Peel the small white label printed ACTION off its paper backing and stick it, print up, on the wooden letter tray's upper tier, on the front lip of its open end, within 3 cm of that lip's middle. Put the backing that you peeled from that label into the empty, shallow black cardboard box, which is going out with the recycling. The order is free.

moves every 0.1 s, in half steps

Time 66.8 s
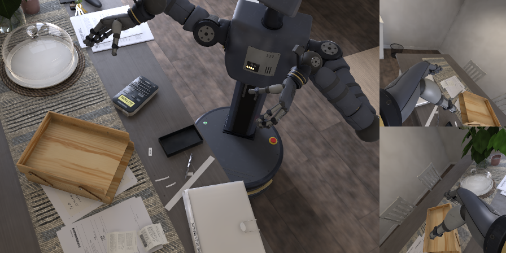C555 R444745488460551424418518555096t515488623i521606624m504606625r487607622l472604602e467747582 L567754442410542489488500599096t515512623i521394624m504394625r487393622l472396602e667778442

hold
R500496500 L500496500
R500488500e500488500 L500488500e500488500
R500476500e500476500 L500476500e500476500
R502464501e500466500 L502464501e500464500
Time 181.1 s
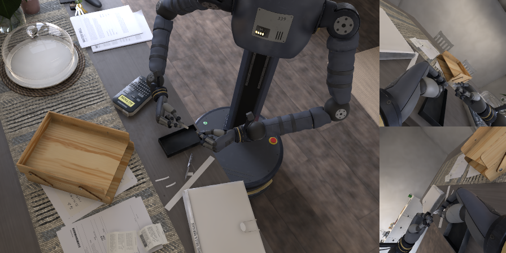C555 R511830476582510444443513419000t515543624i516554625m506545564r490543557l478541552e496793594 L530832466409511541541500591000t509455622i519453624m507457569r490459561l478460555e658807482

Rr500499501
L499500502500498500500t504501500i501498501
L497500501t504505501i501495502m500500501r500500501l501500501
L495498502502498501500t504512502i500488503m500500504r500500502l501501502
L489498504502496501500t503515502i499483502m500500505r500499503l501501503
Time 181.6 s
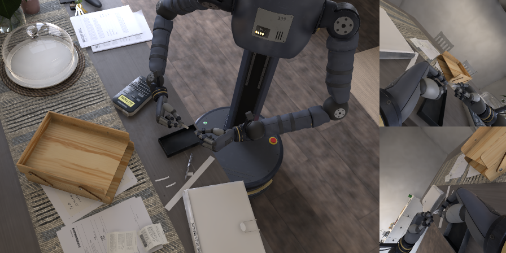C555 R511830476582510444443513419000t515543624i517554625m506545564r490542558l479541552e496793594 L529831467409510539540500592000t512463623i520445626m507457571r490459562l479461557e657808484

L483498508503492499500t502511501r500500502
L475496511503488499500i499493500r500500502l500500502
L473496512503488499500i499498500
L473496512503492499500t501500501i498500500r500501501
L478498510r500501501
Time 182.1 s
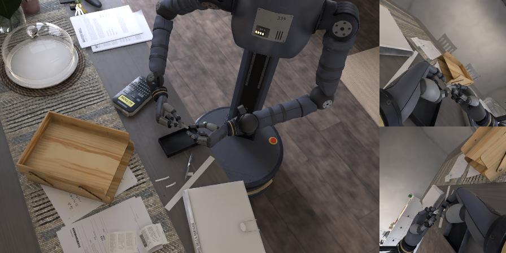C555 R511830476582510444443513419000t515543624i517554625m506545564r490542558l479541552e496793594 L522830469406510532532497595010t514471624i518436626m507457574r490459565l479461559e650815502

L483498508t501499500i498501499
L489498506
Lt501499500i498501499
hold
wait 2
Lt500496500i500504500
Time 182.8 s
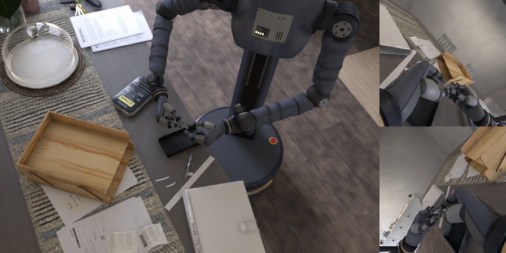C555 R511830476582510444443513419000t515543624i517554625m506545564r490542558l479541552e496793594 L520830470406510532532497595007t515469624i515437625m507457574r490460566l479461559e647816505

L501498498
Lt500496500i500504500
Lt500496500i500505500
Lt500496500
Lt500496500i501505500
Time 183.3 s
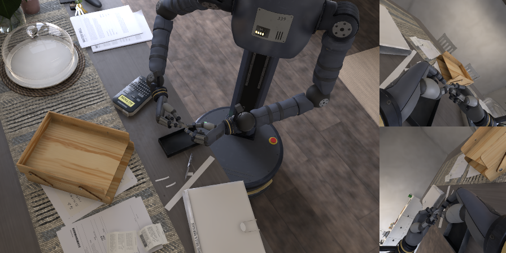C555 R511830476582510444443513419000t515543624i517554625m506545564r490542558l479541552e496793594 L520830470406510532532497595000t515463624i516444626m507457574r490460566l479461559e647816505

Lt500496500i501505500
Lt500496500
hold
Lt501496498i501505498
Lt501494497i501507497m500500497r500500497l500500498
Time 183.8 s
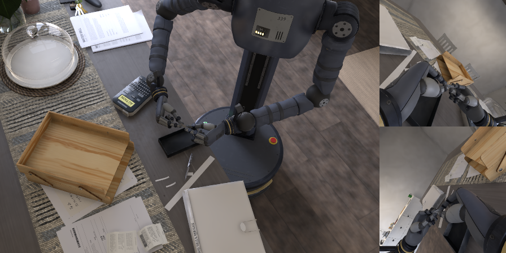C555 R511830476582510444443513419000t515543624i517554625m506545564r490542558l479541552e496793594 L520830470406510532532497595000t515460625i517448626m507457574r490460566l479461559e647816505

Lt501493498i501507498l501500497
Li501507498m500500497r500500497
Lm500500497r500500497l501499497
Lm500500497
Lm500500497r500500497l500499498
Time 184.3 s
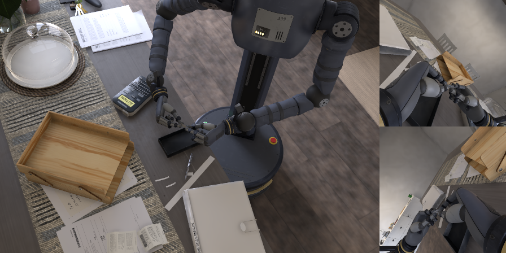C555 R511830476582510444443513419000t515543624i517554625m506545564r490542558l479541552e496793594 L520830470406510532532497595000t515460624i517449626m507457569r491460561l479460555e647816505

hold
Lm500499498r499499498l500499499
Ri500495499m500499501
Rt501503499i500498499m500500501
Rt500499500i500500499m500501500
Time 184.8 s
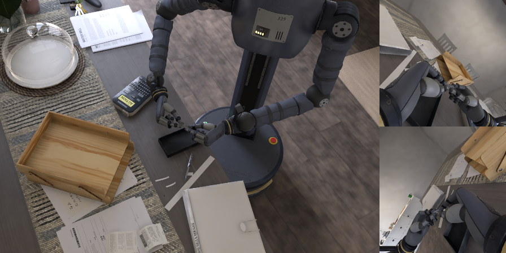C555 R511830476582510444443513419000t515543624i516554625m507544565r490542558l479541552e496793594 L520830470406510532532497595000t515459624i517449626m507456566r490459559l479459553e647816505

Rt500498500i500501500m500501499
Rt501497500i500503500m500500499
Rt501496500i500504500
Rt500491500i499508500m500499503r500500502l500499502
Ri499509500m500499505r500498503l500498503
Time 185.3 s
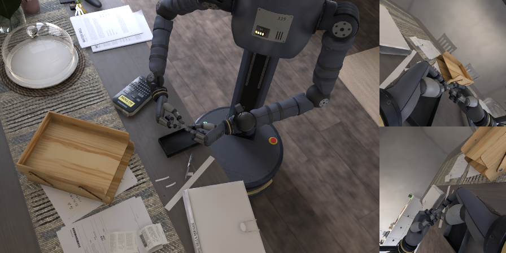C555 R511830476582510444443513419000t515537624i516559625m507545565r490542558l479541553e496793594 L520830470406511532532497595000t515460624i517449626m507456566r490459559l479459553e647816505

Rt500494500i499508500m500501504r500497504l501498503
Ri499503500m500499505r500498504l501498503
Ri499500500r500500502 L502500501
Ri500497500m500499504r500500502l500500502
Rr500500502
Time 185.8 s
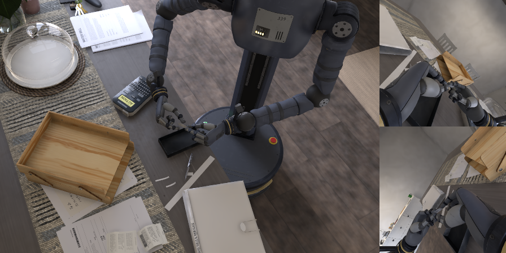C555 R511830476582510444443513419008t515532624i515565625m507543572r490540563l479538557e496793594 L520830470406511532532497595000t515460625i517449626m507456566r490459559l479459553e647816505

R499498502l500500501
R497496503r500501502l500500501
R494494504l500500501
R494494504
R497494503
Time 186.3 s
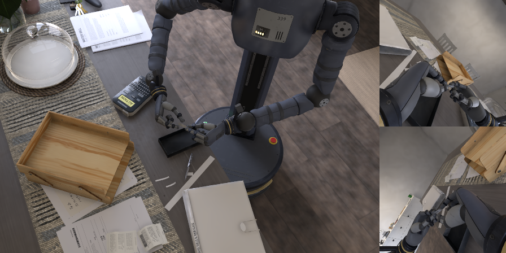C555 R510829476582510444443513419007t515531624i515563625m507544574r490540566l479539559e495792595 L520830470406510532532497595000t515460625i517449626m507456566r490459559l479459553e647816505

hold
hold
Ri500501500
R499502497t500504500i500497500
R498502495
hold
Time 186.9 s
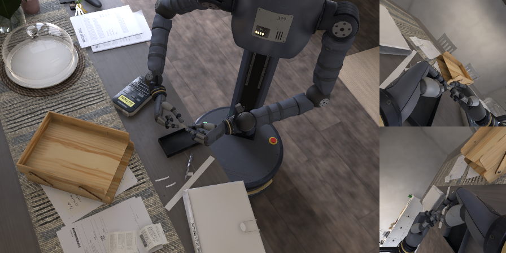C555 R510829476582510444443513419003t515535624i516561625m507544574r490540566l479539559e495792595 L520830470406511532532497595000t515460625i517449626m507456566r490459559l479459553e647816505

Rt500503500i501497500
Rt500503500i501497500
Rt500503500i500497500
Rt500503500i500497500
Rt500503500i500497500
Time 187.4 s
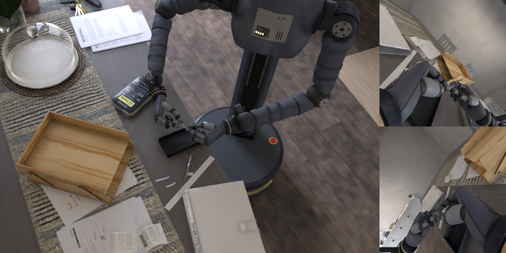C555 R510829476582510444443513419000t515538624i516557625m507544574r490540566l479539559e495792594 L520830470406510532532497595000t515460625i517449626m507456566r490459559l479459553e647816505

Rt499503500i500496500
Rt499503500
Rt500503500i501496500 L500500500
Rt500501499i500499499
Rt501505498i501494498m500500498r500500498l500501499
